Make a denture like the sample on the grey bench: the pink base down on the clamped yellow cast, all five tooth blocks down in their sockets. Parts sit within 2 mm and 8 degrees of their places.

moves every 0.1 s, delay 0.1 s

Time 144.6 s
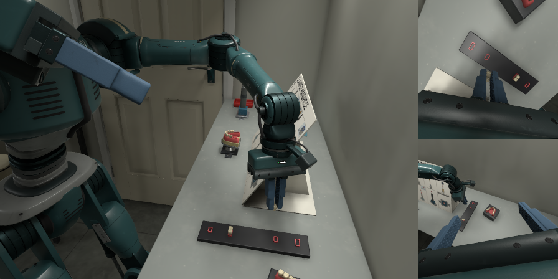C527 R481521326582556512528479406110e407540271 L532602371501599487401499483009e509531450

L474496532501481501500
L481497536501481501500
L487498540501481500500
L494499544501481500500
L498500547501481500500
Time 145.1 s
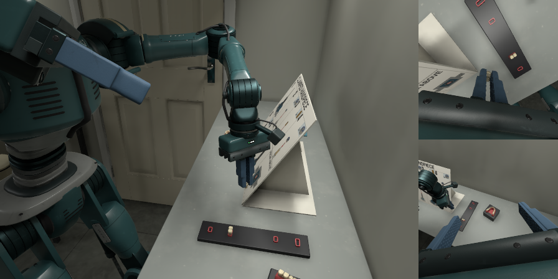C527 R481521326582556512528479406110e407540271 L518599390505599490415499448009e507527469

L501500549501481500500e484496541
L503500550500482500500
L504500549500482500500
L503501550500481500500
L503501550500481499500
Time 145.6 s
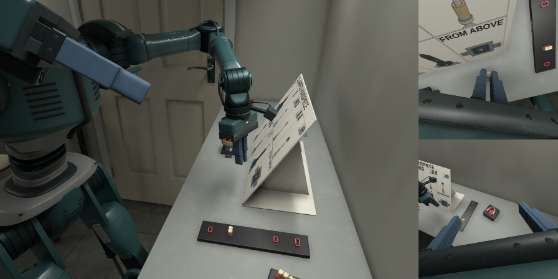C527 R481521326582556512528479406110e407540271 L519599415508599493437500422009e498527491

L503500550500481499500
L502500550500481499500
L502501549500481499500
L503501549500482499500
L503500550500482499500
